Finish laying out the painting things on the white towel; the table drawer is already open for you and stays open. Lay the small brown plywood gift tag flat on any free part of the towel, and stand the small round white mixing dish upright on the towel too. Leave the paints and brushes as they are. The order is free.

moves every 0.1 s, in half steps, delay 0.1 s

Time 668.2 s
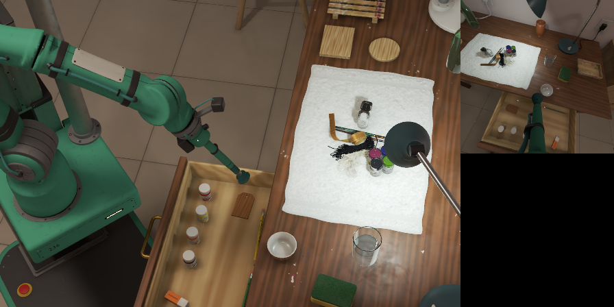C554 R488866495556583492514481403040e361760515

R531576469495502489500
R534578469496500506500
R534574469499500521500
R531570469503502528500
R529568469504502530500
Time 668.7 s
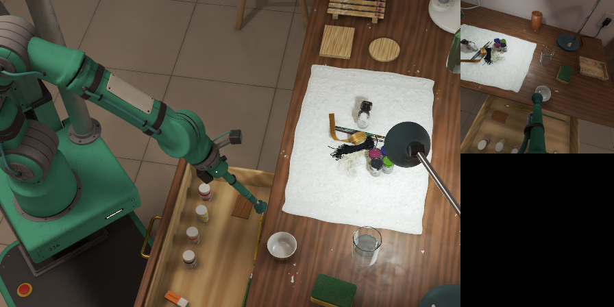C554 R497885488550586490515480403040e378763512

R529566472505500529500
R527562473505500529500
R525558474505500529500
R523546479504500525500
R517534485505500522500
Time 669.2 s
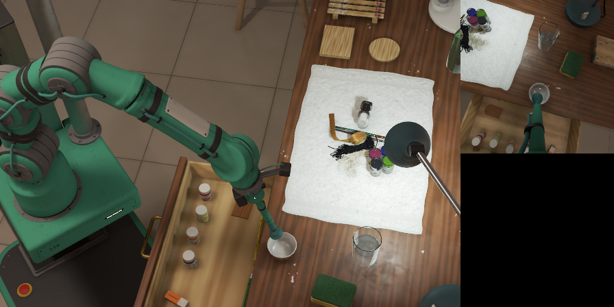C554 R505904480522597495519490402040e411774503

R509518491503500514500
hold
R497496499500500500500
hold
hold
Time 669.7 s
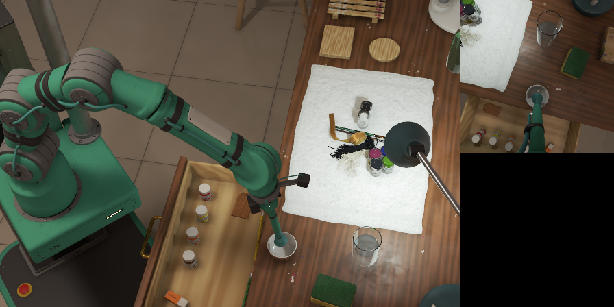C554 R506906479515599496520493402040e416778501

R500508500501500506500
R502524499504500516460
R502538499505500520500
R501544497505500518500
R499536498504500512500
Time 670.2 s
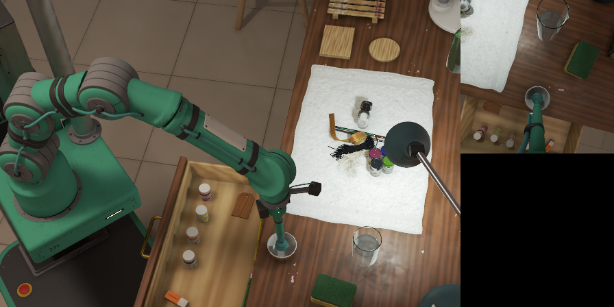C554 R507912479504600499520498402040e424783500

R499526498
R499512498
hold
R500488500
R500472500
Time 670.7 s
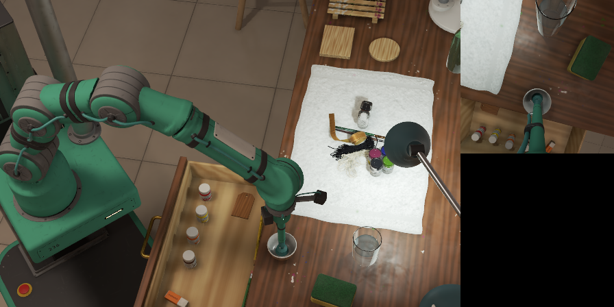C554 R507917479500600500520500402000e429788498

R504454504
R510448511
R508462512
R504484504
hold
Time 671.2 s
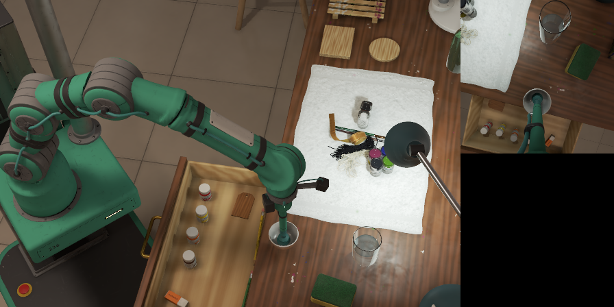C554 R508907481500600500520500402000e426784500

hold
R508496512500494500500
R520492526500486500500
R536488545500480500500
R548486559500478500500
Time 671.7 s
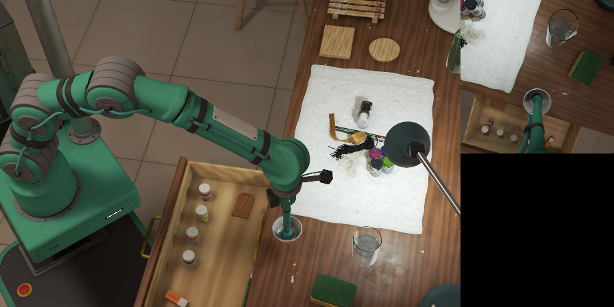C554 R511906485500600500527500404000e427784501

R558488570500474500500
R558494571502472499500
R558498571502472499500
R558500571502474499500
R558508570502474499500
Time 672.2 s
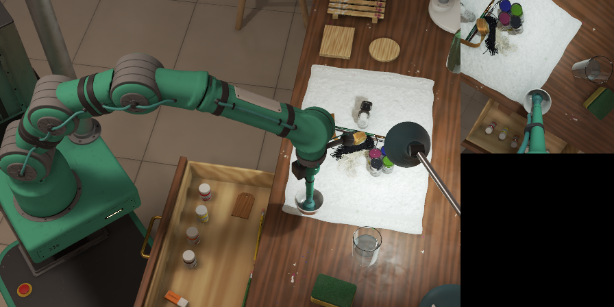C554 R527904504500600500550500413000e437791509

R552512563501476497500
R537510546501480497500
R523506529501484497500
R513502512502490499500
hold
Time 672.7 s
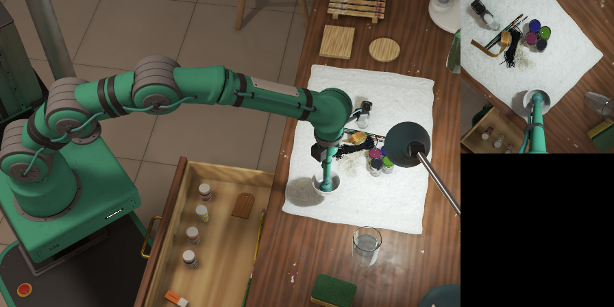C554 R537907517500600500566500425000e446801516

hold
hold
hold
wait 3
R504512504
R510524511
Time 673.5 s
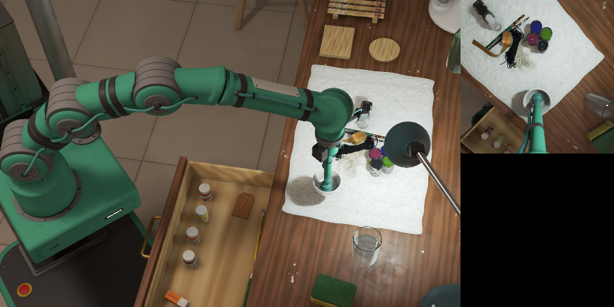C554 R537907517500600500566500425000e445801516

R510536511
R507538505
R503532501499500498500
R500522500
hold
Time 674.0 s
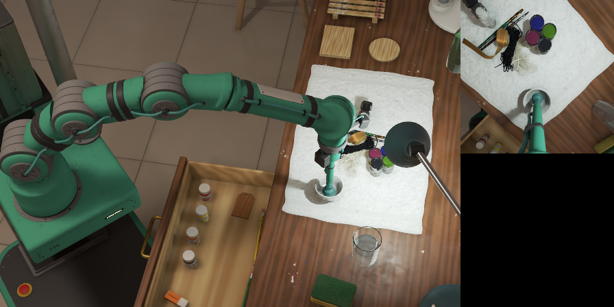C554 R539916519500600500566500425000e448807517

hold
R499502498
hold
R499502498501500502530
hold
hold
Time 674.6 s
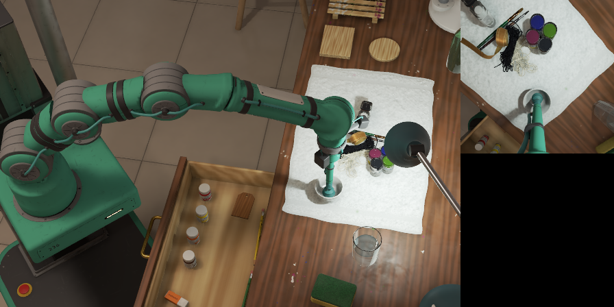C554 R539917519500600500566500425000e449807517

hold
hold
hold
R498494501
R498482501
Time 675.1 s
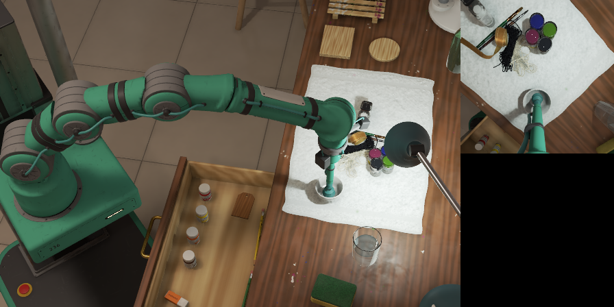C554 R539917519500600500566500425040e449807517

R497466499499500498500
R491448500500500491500
R482436505501500484500
R471440505501500479500
R462462508501500479500
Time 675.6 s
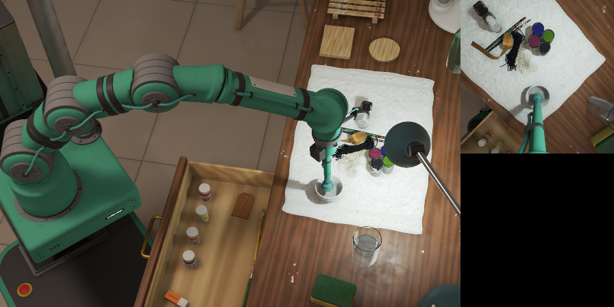C554 R537905519509600500565495425040e438793517

R457476508500500482500
R455482509502500481500
R451486509502500481500
R445492510501500479500
R441498512502500477500
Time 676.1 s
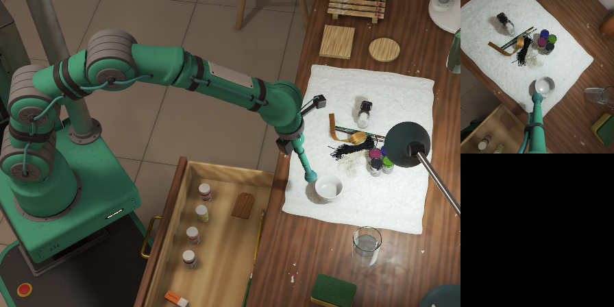C554 R526901522525597501564484425040e422780517

R437502512503500476500
R435502513503500476500
R433504514503500474500
R435506513503498474500
R437508512503498476500
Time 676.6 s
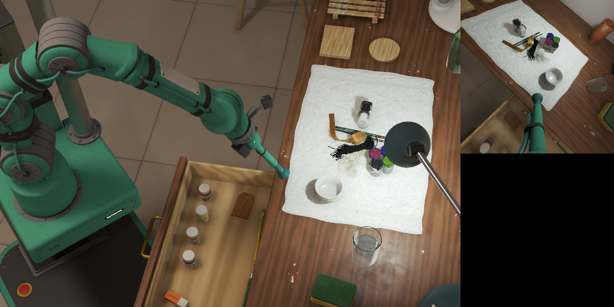C554 R509901525547588503558471424040e400771518

R435514513503500480500
R429528515504500489500
R431544515503500501500
R444560513500500518500
R456572511498498532500
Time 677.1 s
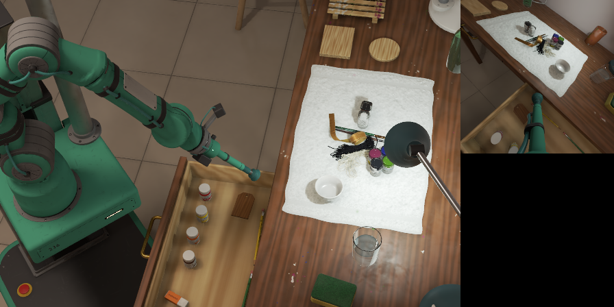C554 R491908529559581506555466423040e387771518

R471580508498498537500
R479582504496500536500
R486580503496500536500
R492570502497500533500
R494550501497500529500
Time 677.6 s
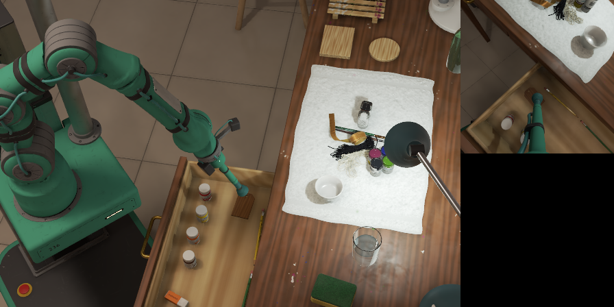C554 R483932531528596503564484425040e411779521

R496528500497500521500
R497512499
hold
hold
hold
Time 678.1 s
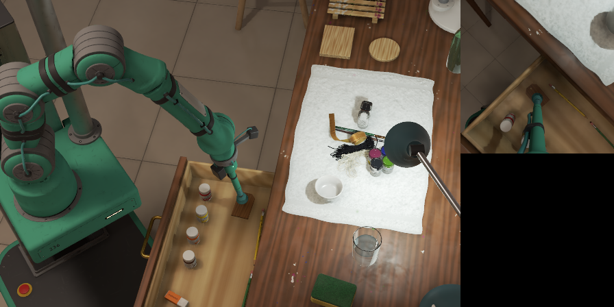C554 R483938531515599502565491425040e417783522

hold
R500510500498500510500
R502522499497500520460
R502530499497500521500
R502530499499500516500
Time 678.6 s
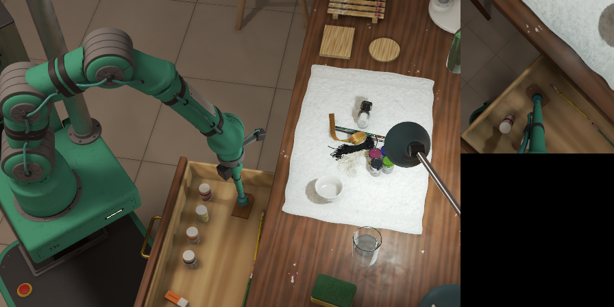C554 R483942531504600500566497425040e424787523

R500526500500500509500
R500516500
R497508499500500500500
R499502498
R497484499
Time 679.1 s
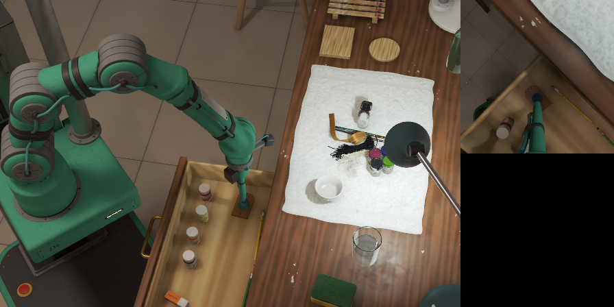C554 R483946531500600500566500425000e428791524

R497460499
R500432500
R500424500
R500448500
R499482498
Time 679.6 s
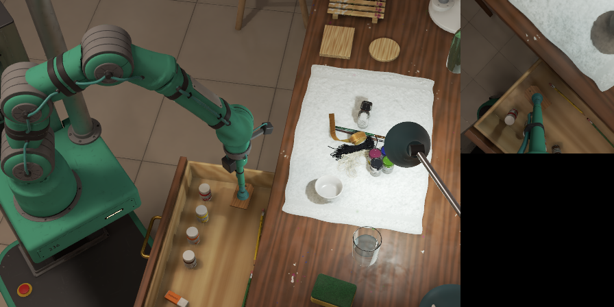C554 R483932531501600500566499425000e421783523

hold
hold
R499478498
R499452498
R500422500
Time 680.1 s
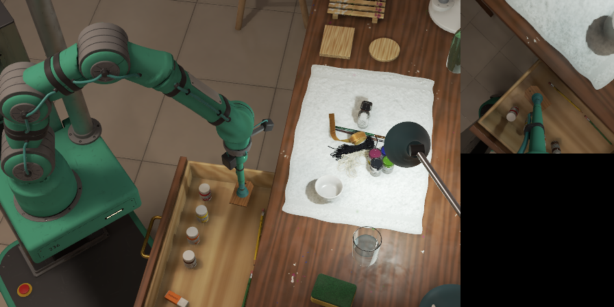C554 R483928531501600500566500425000e419781523

R503406501
R522400509
R544412516
R572442527
R590474533
